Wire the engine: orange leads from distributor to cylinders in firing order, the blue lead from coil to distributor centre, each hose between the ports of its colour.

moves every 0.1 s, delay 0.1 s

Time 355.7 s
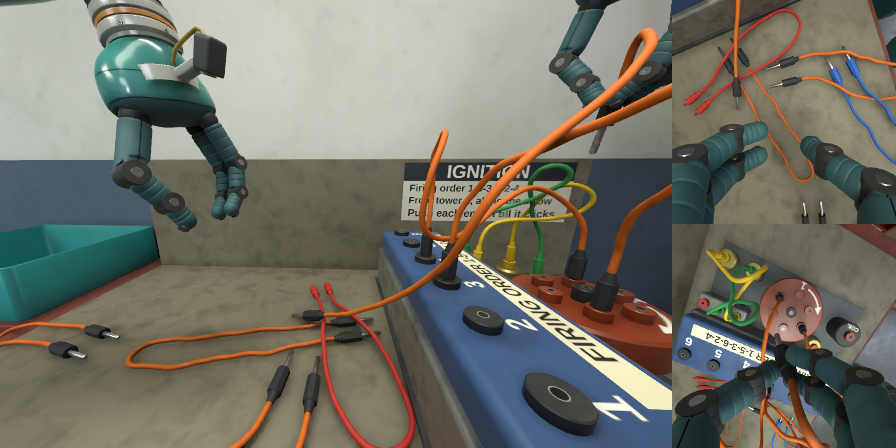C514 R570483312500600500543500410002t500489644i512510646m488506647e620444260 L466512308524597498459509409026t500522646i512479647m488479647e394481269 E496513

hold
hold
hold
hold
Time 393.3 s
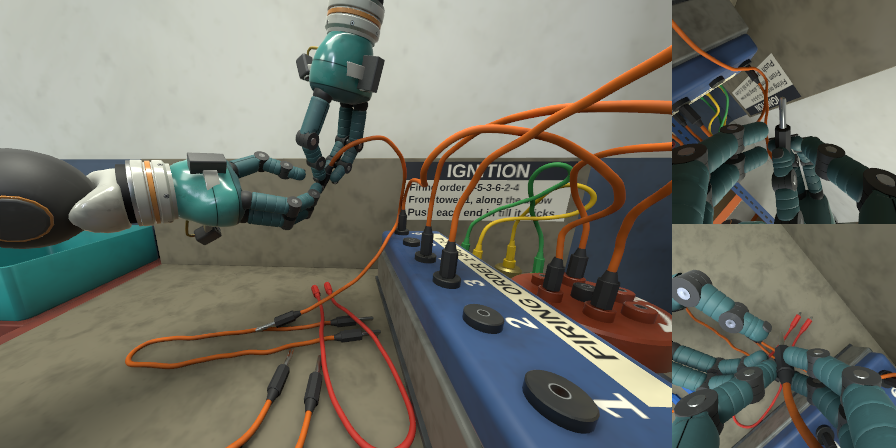C514 R498503330480595525564494576004t500487645i512508646m488508647e579450289 L486509327577500564451436560026t500523645i512479646m488479646e385521241 E496513

L494500495
hold
hold
hold
R504500506 L496502497499500502500t500502500i500497500m500497500
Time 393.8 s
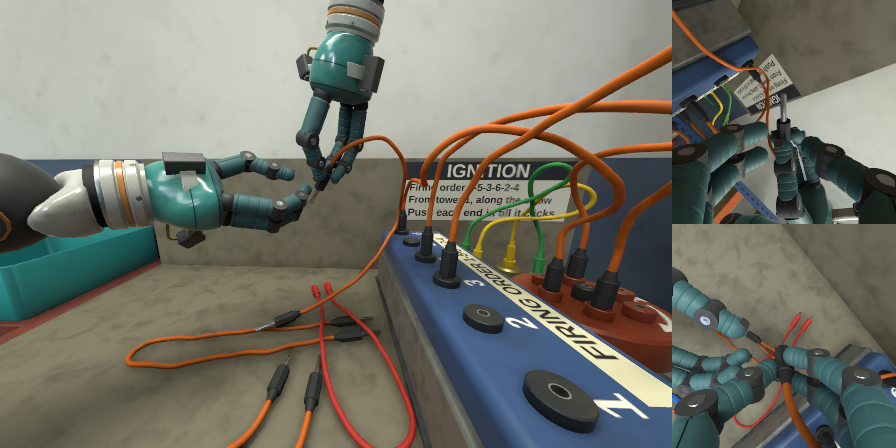C514 R498503330480595525564494576004t500487645i512508646m488508647e579450289 L484509325577500564451436560026t500523645i512479646m488479646e384520240 E496513

R508501512m500484492 L492505494495500504500
R510502515 L492510494488501509500e487476502
R509502513 L496516496481501515500e489463514
R506501508 L499521499475500521500e495454527
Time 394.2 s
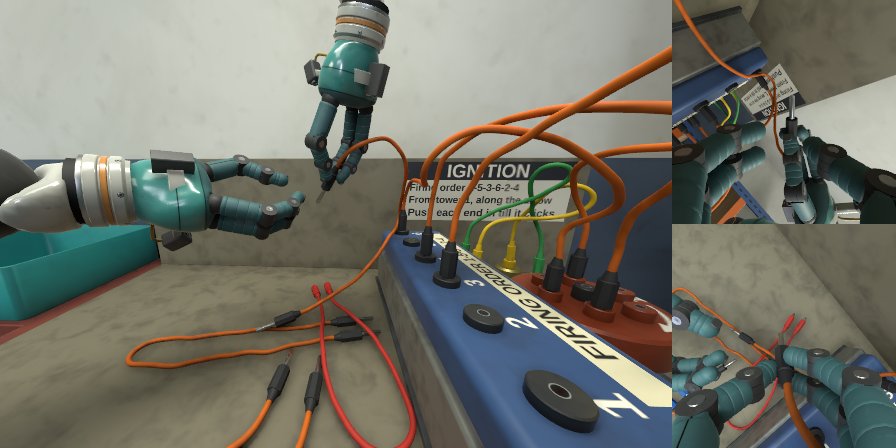C514 R500503334480595525564494576004t500487645i512508646m488508647e580451289 L482511324577510563455439565030t500524645i512477646m488477646e380515239 E496513

L499526500471499524500e505455535
L499527501469498526500e515461540
L499526502470498527500e526469544
L500526502470497527500
